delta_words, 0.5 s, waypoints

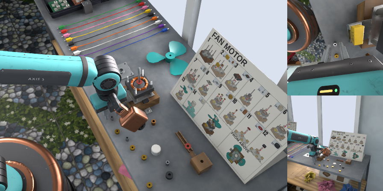R -114 886 557, 0 100 0, 87 0 49, 26. Camera 926, 0 81 58, 100 0 0

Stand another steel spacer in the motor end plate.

R down 17 away 1
